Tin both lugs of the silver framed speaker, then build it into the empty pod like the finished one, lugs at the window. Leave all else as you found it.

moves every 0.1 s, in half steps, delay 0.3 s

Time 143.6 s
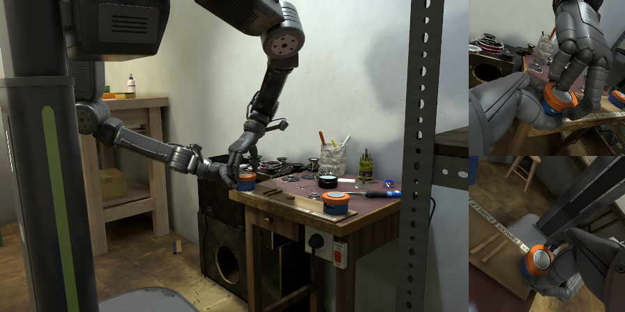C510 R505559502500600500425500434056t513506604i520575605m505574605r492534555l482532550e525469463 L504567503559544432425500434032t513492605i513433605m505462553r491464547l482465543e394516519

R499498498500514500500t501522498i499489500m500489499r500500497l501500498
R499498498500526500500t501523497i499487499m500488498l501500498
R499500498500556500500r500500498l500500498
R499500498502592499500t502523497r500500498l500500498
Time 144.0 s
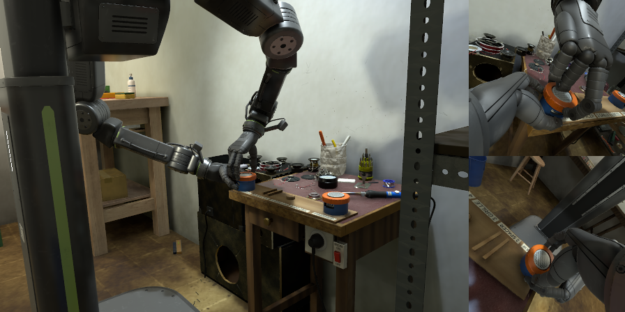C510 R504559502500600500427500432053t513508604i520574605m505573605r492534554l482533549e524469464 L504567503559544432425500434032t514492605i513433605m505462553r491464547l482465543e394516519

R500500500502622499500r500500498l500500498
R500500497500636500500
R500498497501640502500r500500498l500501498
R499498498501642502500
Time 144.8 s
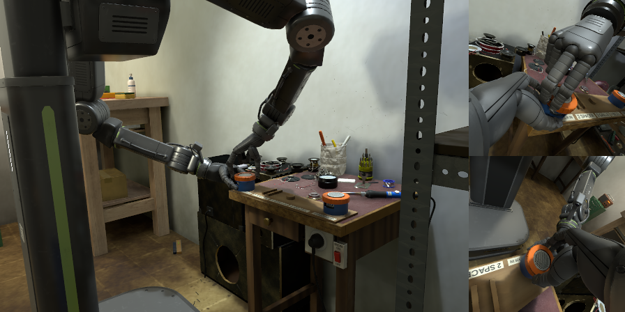C510 R505559502501600499406501534052t512507605i520572605m505571605r492533549l482533544e537467443 L504567503559544432425500434032t513493604i513433605m505462553r491464547l482465543e394516519

R505500496500564500500t505526497i499493500r500501499l500501499e496484517 Lt505475497i502521496
R502500496500552497500e498502501
R500500497500548497500e500510494
R497500497499548498500e502518487
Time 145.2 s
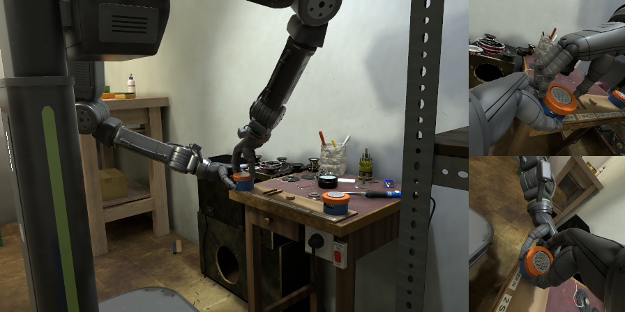C510 R504559503499600500452499588052t511505605i520571606m505570605r491534548l482534543e539454447 L503567504559544432425500434033t513493604i513434605m505462553r491464547l482465543e394516520

R496500501500568500500t504525496i499490499r500501500e504542468
R496500501500598500500e500582442
R497500500500624500500
R499502496499634498500
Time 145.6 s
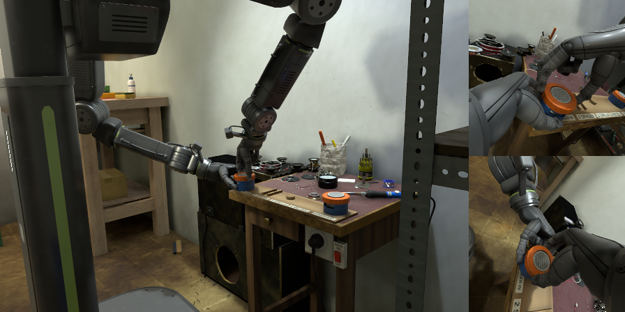C510 R505559502500600500480500598052t512506605i520572606m505571605r492535547l482535543e539455447 L503567504559544432425500434032t513493605i512434605m505462553r491464547l482465543e394516519

R499502496499632498500
R495502497500622500500e454570532
R493502498502606499500e460498599
R496500501500570497500e472464604
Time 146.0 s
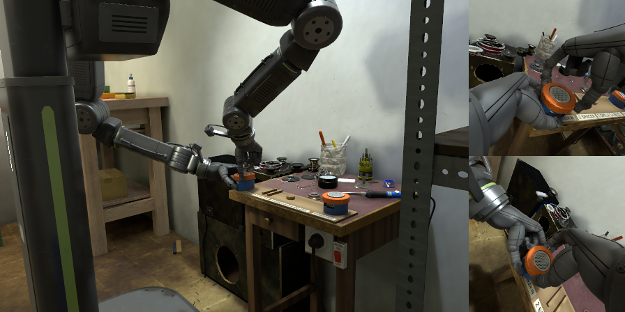C510 R505559502499600500543501590052t512506604i520572605m505571605r492536547l482535542e537469439 L503567504559544433425500434032t514492605i512433605m505462553r491464547l482465543e394516519

Rm500489498
R501500502500512497500
hold
hold
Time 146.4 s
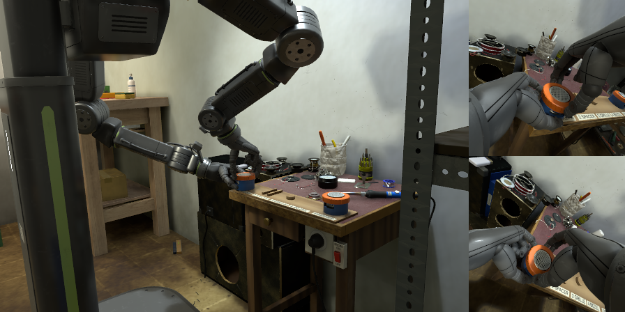C510 R504559502499600500588501547052t512508604i520573605m505572605r492536547l482535542e531473450 L503567504559544432425500434032t514492605i512433605m505462553r491464547l482465543e394516519

hold
R499500498
Lt501477496i503523495
hold
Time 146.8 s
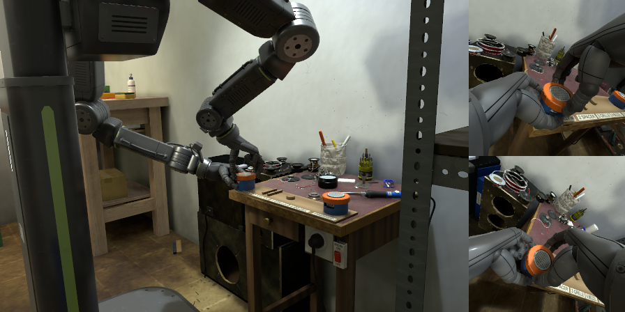C510 R505559502500600500591500542052t512507604i520573605m505572605r492536547l482535542e530472452 L503567504559544432425500434032t515492605i512433605m505462553r491464547l482465543e394516519

hold
hold
R499498498
hold
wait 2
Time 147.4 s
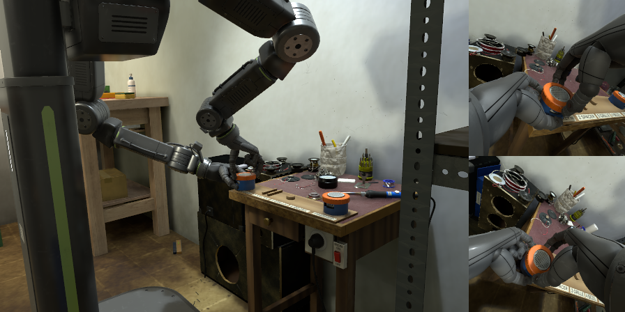C510 R505559502500600500591500542052t513507604i520573605m505572605r492536547l482535542e530472452 L504567504559544432425500434032t514492605i512433605m505462553r491464547l482465543e394516519

R497500503500498500500t502516498i499492500m500493499
R498502504500494500500t501505500i500498500m500498500
R498502504500488500500t500499500i500501500m500501500
R497502503500476500500t500499500i500501500m500501500e508500485
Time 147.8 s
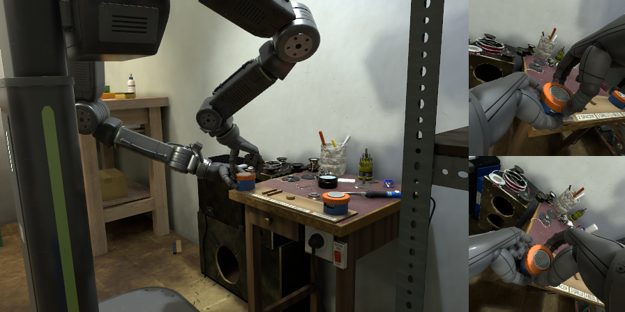C510 R505559501500600500591500542052t513507604i520573605m505572605r492536547l482535542e531472452 L504567504559544432425500434032t514492605i512433605m505462553r491464547l482465543e394516519

R498500501500440500500t501499500i500502500m500502500e523488466
R498500501500402500500t501498500i500503500m500502500
R502498499500374500500t501493500i500506500m501506500r500500501l500500501
R500498497500364500500t500488499i500508500m501511500l500499503e537428473
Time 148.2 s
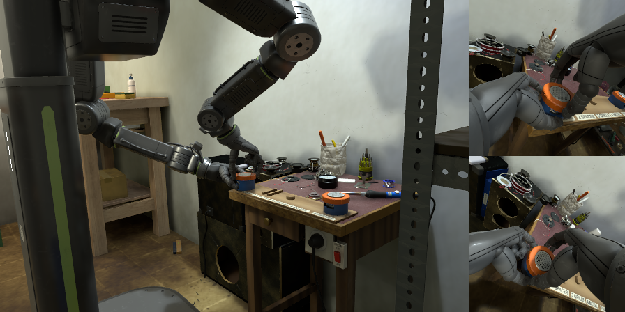C510 R504559502500600500586500551057t513505604i520575605m505574605r492536547l482535542e531471452 L504567504559544432425500434032t514492605i512433605m505462553r491464547l482465543e394516519

R500498497501360502500t499490500i500507500m500508500r500498505l501497504
R499498496501360502500t499496500i501503500r500499503l500499503e517438498 Lt500477496
R496498495498360501500t499501501i502498501
R493500495497358500500r500499503l500500501
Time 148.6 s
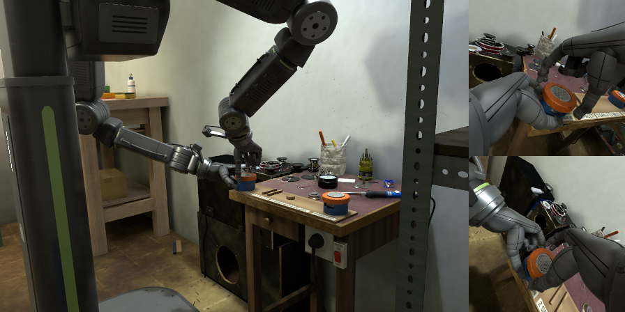C510 R505559503501600500532500595075t513495604i518584605m505582605r492536548l482534544e537464446 L504567503559544432425500434032t515492605i512433605m505462553r491464547l482465543e394516519

R488502492496356501500i508493502m502499500l500500501
R485504489494354502500i513491504l500500501
R474508483494350502500i514491504r500500502l500500501e477546528
R469512477493346501500i516490504l501499503e466564537
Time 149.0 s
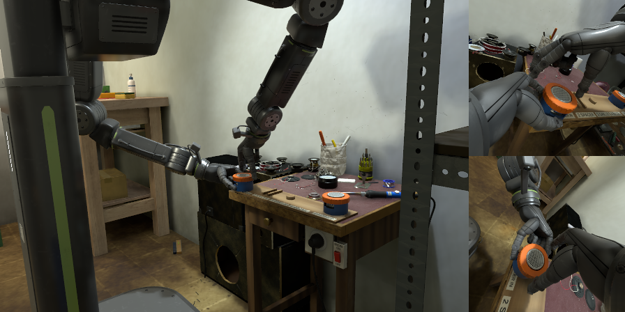C510 R507558504502600502454499589080t512494605i508590602m501586605r492534553l482533547e539455445 L502568503560543433426500433032t514493605i512434605m505462553r491464547l482465543e393516517

R499504498499354498500i504498500e457566545
R499500498497360500500t500502500i499501499m501498500e447566555
R497500497499372498500t500504500i497499499m502495500
R497498500499388498500i498497499m501495500
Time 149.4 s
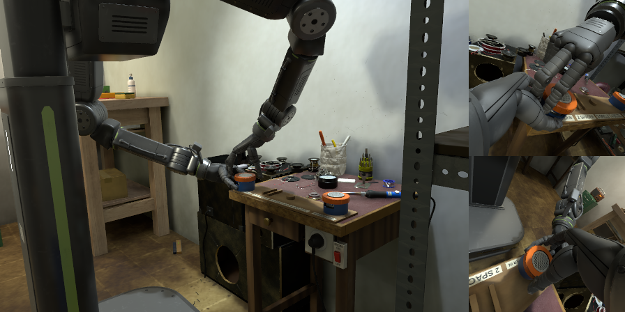C510 R504559502500600502403500523073t512494605i522580606m503581605r492533555l482533549e537461448 L504567503561543433426500433032t513493604i512434605m505462553r491464547l482465543e393516516

R497498503499414498500t500503500i499496500m500495500
R497498503499440498500t500503500i500495500m500495500
R497498503499462498500t500503500i500495500m500495500
R498498501500478500500t500503500i500495500m500499500
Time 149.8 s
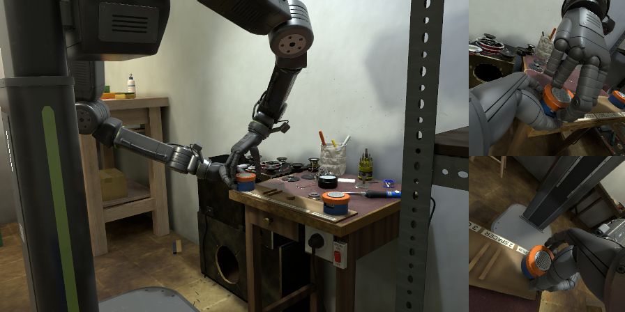C510 R505559502499600501413500451067t512498605i520578605m506577605r492533555l482532550e529469457 L504567503559544432425500434032t513493604i512434605m505462553r491464547l482465543e394516519

R499500498500488500500t500503500i500501500m500501500
R499500498500494500500t500503500
R499500498502500499500t500503500
R499498498502506499500t500503500
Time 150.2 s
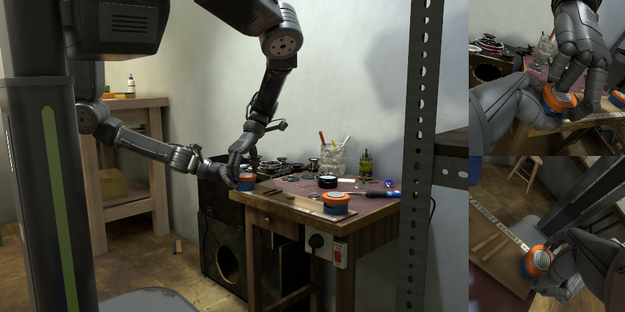C510 R504559502500600500426500432059t512502605i520575605m505574605r492533555l482532550e524469463 L504567503559544432425500434032t514492604i512433605m505462553r491464547l482465543e394516519

R500498500500518500500t500503500
R499498498500532500500
R499500498500568500500t500503500
R499500498500602500500t501505500i500496500m500496500l500500499
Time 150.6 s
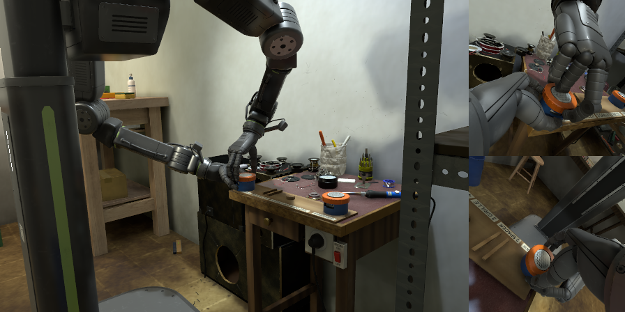C510 R504559502500600500426500433058t512505605i520576605m505575605r492533555l482532550e524469464 L504567503559544432425500434032t513493604i512433605m505462553r491464547l482465543e394516519

R500500497500628500500t501514499i499492500m500492499r500500498l500500498 Lt503476497
R500500497501638502500t502521498i499489500m500490499l501500498
R499498498501640502500r500500497l501500498
R499498498501640502500t502522497i499488500m500490499l501500498
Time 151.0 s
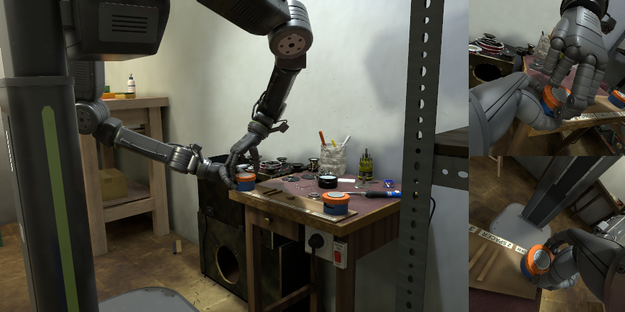C510 R504560502501600500405500469055t512507605i520575605m505574605r492533555l482532550e529469457 L504567503559544432425500434032t513493604i512433605m505462553r491464547l482465543e394516519

R496498501501642502500r500500498l500500498
R491496502503636503500i499489500r500500498l500500498
R494496500503610503500r500500498l500500498e499424554
R500498497501580502500i499492500m500493499r500500498
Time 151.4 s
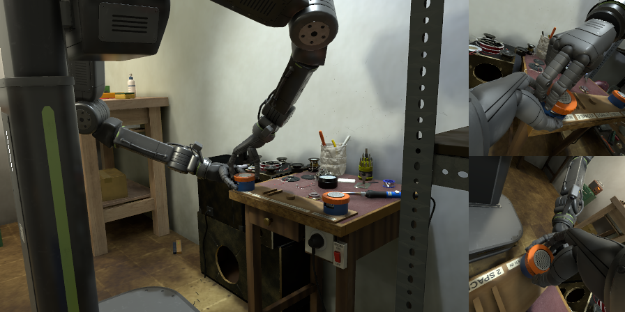C510 R505560502501600499413501549052t512507605i520573605m505571605r492533552l483533547e537467442 L503567503559544432425500434032t513493605i512434605m505462553r491464547l482465543e394516519

R505502496499558498500e500492506
R502500496500550497500t506525496r500501498l500501499
R500500497502546499500
R499500498502550499500t504524497i499492499l500501499e501518489
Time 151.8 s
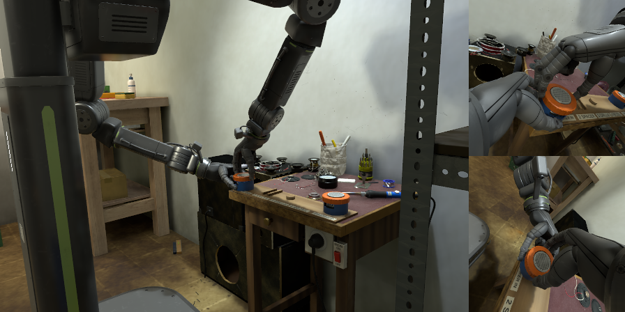C510 R504559503499600500458500591052t510506604i520571606m505570605r492533550l482533545e539454447 L503567504559544432425500434033t513494605i512434605m505462553r491464547l482465543e394515519

R496500501500574500500e502546466
R496500501500604500500e497590439 Lt504475496
R496500498500626500500r499501499l500501499e483622429
R499502496499636498500
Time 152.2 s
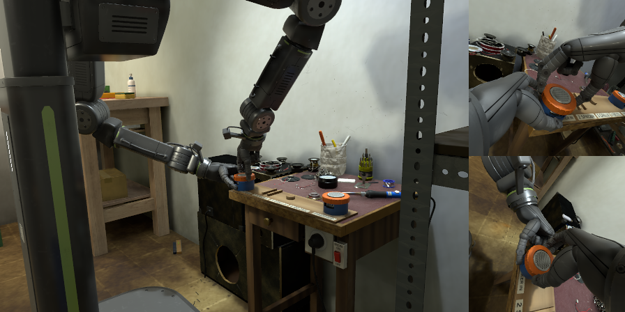C510 R505559502500600500486500599052t512506604i520572606m505571605r492534548l482534544e539455447 L503567504559544432425500434033t513493605i512434605m505462553r491464547l482465543e394516520

R499502496499628498500e455602491
R495502497500618500500e457552548
R494502500500598500500t506524497m500492498r500501499e464480611
R497500500502564499500e476456606
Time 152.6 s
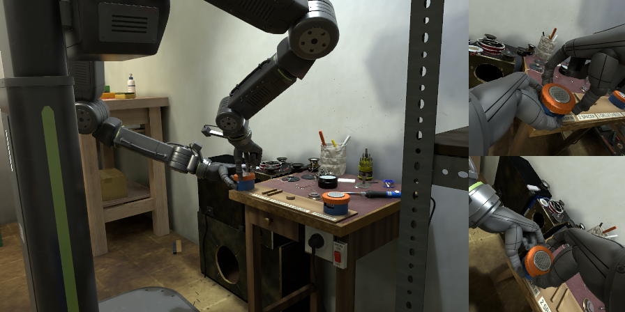C510 R505559502500600500555501583052t510506604i520572605m505571605r491535547l482535543e537471437 L503567504559544432425500434032t514492605i512433605m505462553r491464547l482465543e394516519

R501500502500532497500
hold
hold
R498500501 Lt501477497
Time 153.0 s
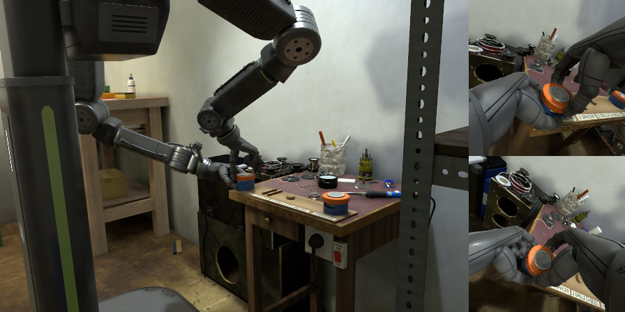C510 R504560502499600500590501544052t511508604i519573605m505572605r491536547l482535543e531474450 L503567504559544432425500434032t515492605i512433605m505462553r491464547l482465543e394516519

R499500498
hold
hold
hold
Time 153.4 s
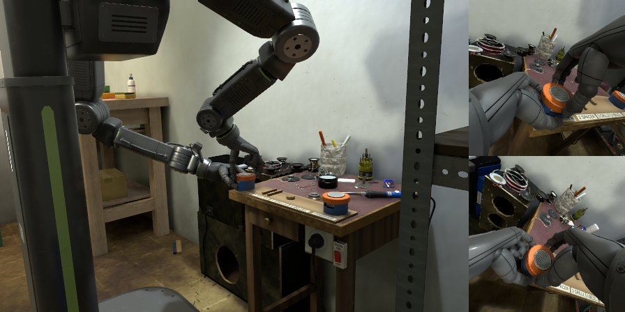C510 R505560502500600500591500542052t512507604i519573605m505572605r491536547l482535543e530472452 L503567504559544432425500434032t514492605i512433605m505462553r491464547l482465543e394516519

hold
R499498498t503523497i500489500
hold
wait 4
Rt502522497
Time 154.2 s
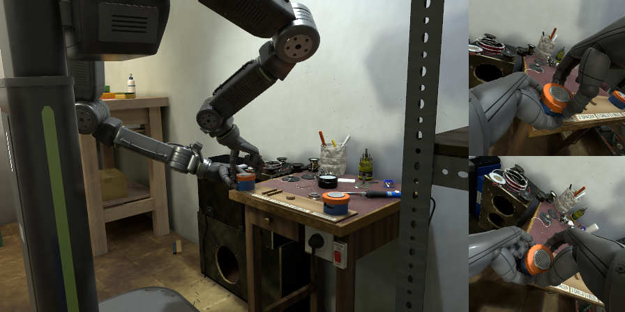C510 R505559501500600500591500542052t512508605i520573605m505572605r491536547l482535543e531472452 L504567504559544432425500434032t514492605i512433605m505462553r491464547l482465543e394516519

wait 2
R498500501500498500500t501512499i500494500m500495499
R498500504500494500500t500501500i500499500m500499500
R498502504500488500500t500499500i500501500m500501500
R498502501500476500500t501499500i500502500m500501500e508500485
R498500501500440500500t502499500i500503500m500502500e522490465
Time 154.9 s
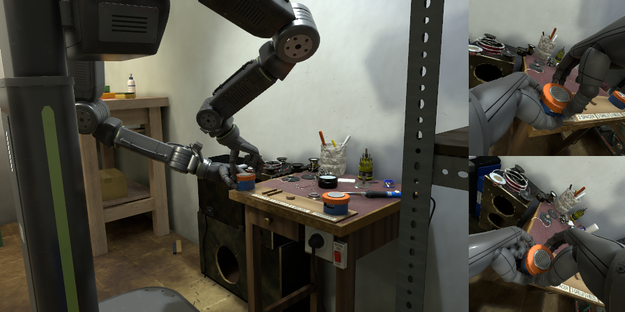C510 R505559501500600500591500542052t512508604i520574605m505572605r491536547l482535543e530472452 L504567504559544432425500434032t514492605i512433605m505462553r491464547l482465543e394516519

R500498500500402500500t502498500i500503500m500503500
R500498500502374499500t501491500i500508500m500508500r500499502l500499502
R500498497503364500500t500488499m501509500r500499505l500498505e536430477 Lt500477496i503523495
R500498497501360502500i500505500r500499504l500499503
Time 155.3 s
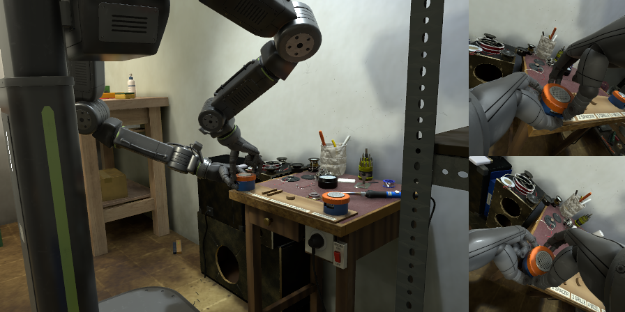C510 R504560502500600499583501555058t511505604i520576605m505574605r491536547l482535543e532472450 L504567504559544432425500434032t514492605i512433605m505462553r491464547l482465543e394516519

R499498496498360501500t500497500
R496500495498360501500t500501501i502498501r500500502l501500501
R492502494498358501500i506496502
R488502492497356503500i510494502
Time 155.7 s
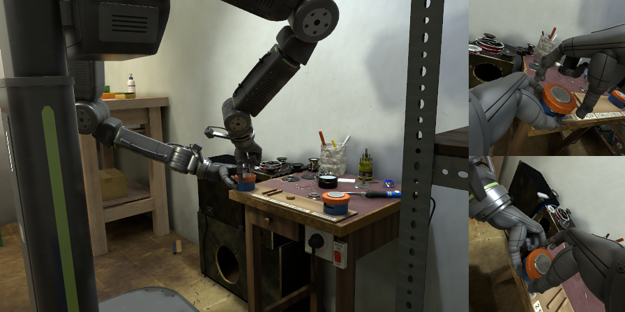C510 R505560503501600501522499598078t513494604i517586605m505583605r492534551l482533546e538461445 L503568503559544432425500434032t513492605i512433605m505462553r491464547l482465543e394516519

R482504489496352501500t500501500i514492503r500500502l500500501e486522523
R473506484494350502500i516491503l500500501e475544535
R468512475493346501500i518492503m503500501r500500502l500500501e466562537
R527490522506536495500i506498501m501501501l500500501e506486492 L488506489500504503500
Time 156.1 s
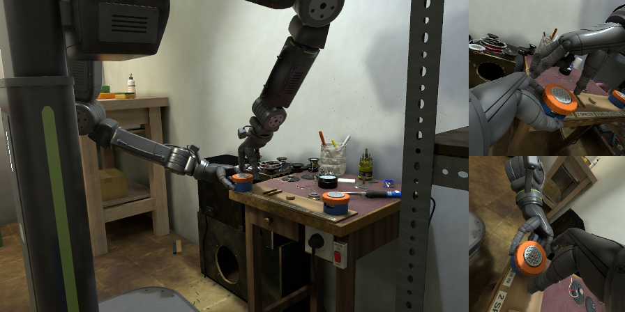C510 R508558505502600503438499578079t512494605i508588603m501584605r492534553l482533547e539456445 L501568502561543434427500432033t514494604i512436605m505462553r491464547l482465543e391516513

Ri498503499m501501500l500500501e517464483 L478506490
Ri496504499m502502500l500500501
hold
R508498506500510500500m497499500
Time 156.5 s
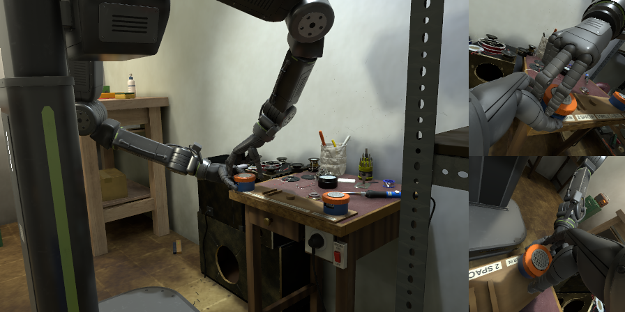C510 R505559504500600502405499530074t512495605i524580606m504582606r492534555l482533549e536462448 L503568503561543434426501432033t513494604i512434605m505462553r491464547l482465543e393516515

R504498507i499500500m496498500r500499501
R500496503m496499500
R497492500m497500500
R497490497m497501500
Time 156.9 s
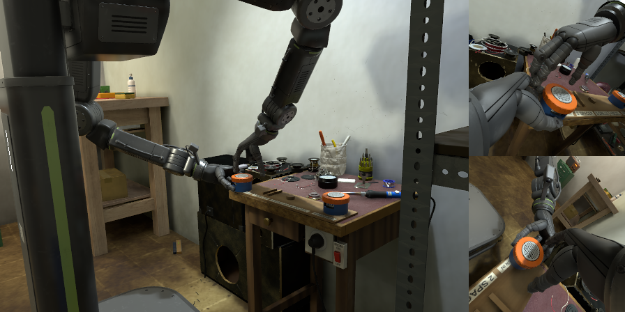C510 R508557505501600504425499566076t513495605i521584605m509584605r492534555l482533550e539456445 L501568502561543434427500432032t514493604i512434605m505462553r491464547l482465543e391516514

R496488495500498500500m499501500
R495488494500492500500m501500500
R493488495499480498500t500502500i500499500m501499500
R493492495499464498500t500509501i500496501m501495500r500501499
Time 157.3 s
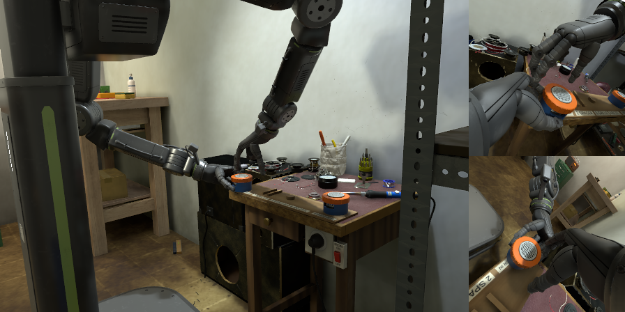C510 R508556505501600503425499566076t513495605i520584605m504583605r492533556l482533550e539455446 L501568502562543434427501432032t514493604i512434605m505462553r491464547l482465543e391516514

R493494495499448498500t500502500i500499500m500499500
R492496494500436500500t500509501i500495501m500495500r500500499l501500499e491524511
R492498494499430498500t500497499i500500499m500501500r500500501l501500500e488536508
R493500492499426498500r500500501 Lt501477497
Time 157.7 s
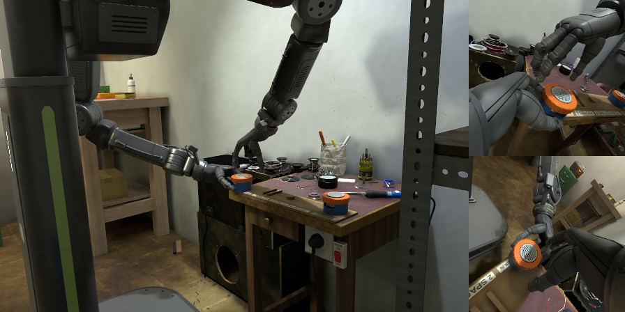C510 R507555505501600503419499558072t513498605i520583606m505582605r492534556l482533550e539454447 L501568502562543434427501432032t514493604i512434605m505462553r491464547l482465543e391516514

R493500492496426498500l500500501e478532527
R492500494497426500500i500501500e475534530
R490498495497426500500t500499500e474540525
R492500494499426498500e473538527
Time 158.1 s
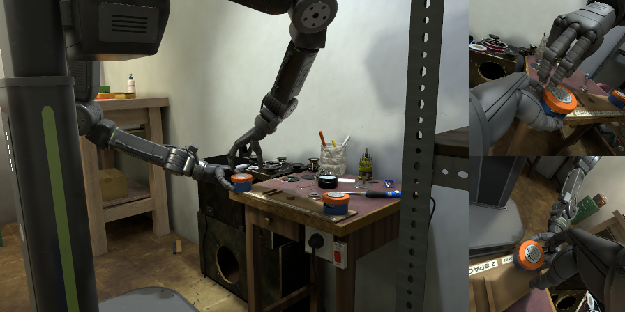C510 R506555504501600503402500522068t513499605i520581605m505581605r492534556l482533549e537459449 L501568502562543434427501432032t514493604i512434605m505462553r491464547l482465543e391516513

R493500492497426497500e471526536
R493500492497428497500
R493498495497434497500
R493498495497444500500
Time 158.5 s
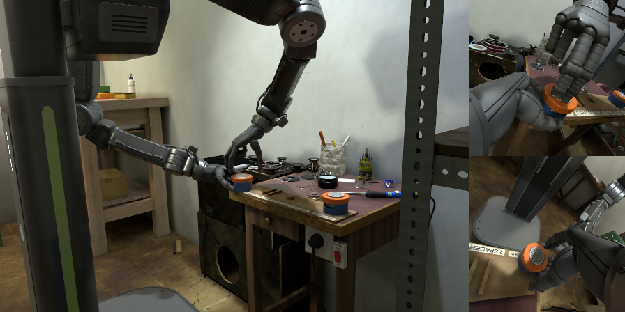C510 R505555503500600502403500477072t512497604i520582605m505581605r492534556l482533550e533465453 L501568502562543434427501432032t514493604i512434605m505462553r491464547l482465543e391516513

R495498497497460500500
R496500495500478500500
hold
R499500498500498500500
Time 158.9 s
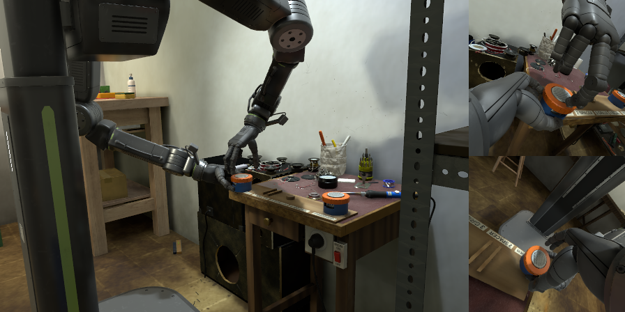C510 R504555502500600501419501441072t512497604i520582605m505581605r492534556l482533550e528466460 L501568502562543434427501432032t514493604i512434605m505462553r491464547l482465543e391516514

hold
hold
hold
R496502495502498499500
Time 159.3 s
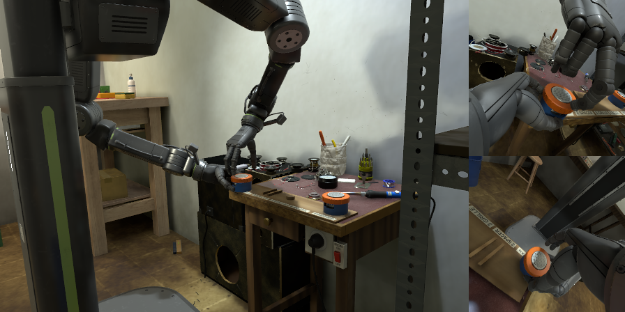C510 R503555501500600501426500433072t512497604i520582605m505581605r492534556l482533550e527466462 L501568502562543434427501432032t514493604i512434605m505462553r491464547l482465543e391516514

R495508494502496499500
R493512492500494500500
R492516494500494500500
R493516495
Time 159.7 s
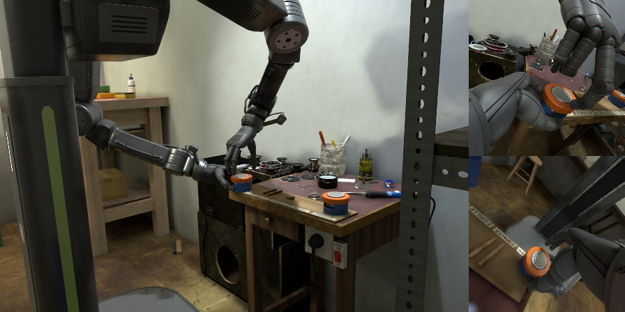C510 R503555501500600500426500433072t512497604i520582605m505581605r492534556l482533550e527466462 L501568502562543434427501432032t514493604i512434605m505462553r491464547l482465543e391516514

R496514495
R499510496
R500508497
hold
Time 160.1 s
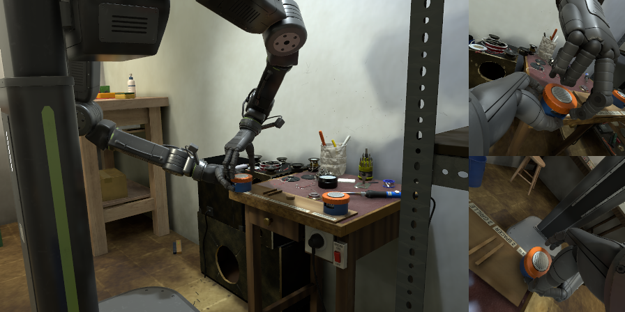C510 R502558501500600500428500430072t512497604i520582605m505581605r492534556l482533550e526468462 L501568502562543434427501432032t514493604i512434605m505462553r491464547l482465543e391516514

hold
hold
Rt500504500i500497500m500497500
Rt500506500i500495500m500495500
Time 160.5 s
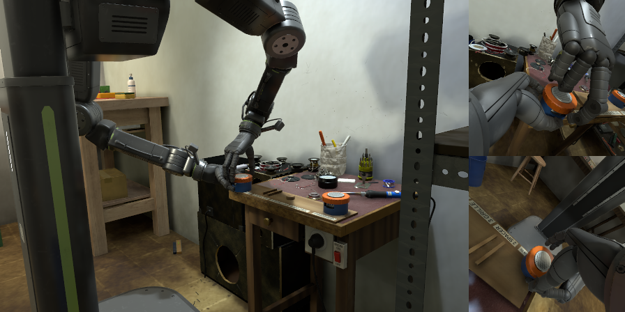C510 R502559500500600501428501430072t512497604i520582605m505581605r492534556l482533550e525469463 L501568502562543434427501432032t514493604i512434605m505462553r491464547l482465543e391516514

Rt500506500i500495500m500495500
Rt500506500i500495500m500495500
Rt500506500i500495500m500495500
Rt500505500i500495500m500495500
Rt500501500i500499500m501500500
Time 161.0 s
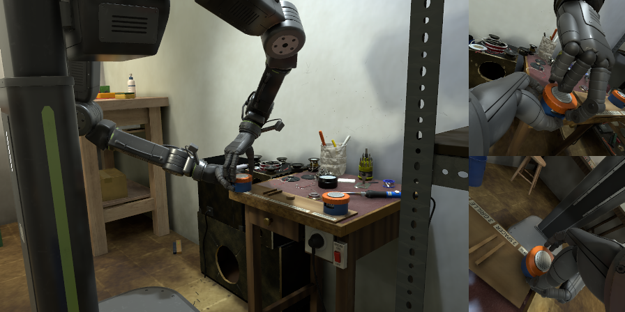C510 R502559500500600501428501430061t513503604i520576605m505576605r492534556l482533550e525469463 L501568502562543434427501432032t514493604i512434605m505462553r491464547l482465543e391516514

Rt500509500i500496500m500497500r500500499l500500499
Rt501517499i499492500m500493499r500500497l500500498
Rt501523498i499489500m500489499
Ri499489500l501500498
Rt502522497i499487499m500488498r500500498l501501498
Rr500500498
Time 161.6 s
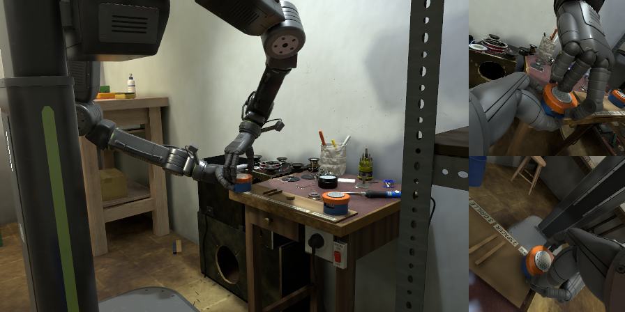C510 R502559500500600501428501430054t512507604i520574605m505573605r492534554l482533549e525469463 L501568502562543434427501432032t514493604i512434605m505462553r491464547l482465543e391516514

Rr500500498l500500498
hold
Rt503523497i499488500r500500498l500500498
hold
R499498498500504500500
R499498498500508500500m500489498r500501498l500501498
R499498498500518500500
R499500498500532500500
